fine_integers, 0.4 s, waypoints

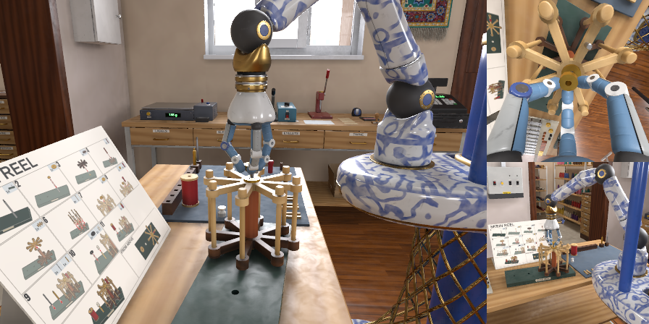R 452 265 208, 0 -1 -100, -98 22 0, 15, tips 0 -19 146, 19 11 145, -5 2 144. Base. Camera 419 904 405, 7 -96 -28, -100 -7 0
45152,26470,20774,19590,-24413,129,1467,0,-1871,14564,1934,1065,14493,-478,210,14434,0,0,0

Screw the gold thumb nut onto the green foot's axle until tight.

44804,26585,20645,19604,-24417,118,0,100,-449,13890,934,-326,13836,-145,-121,14193,11,2,0
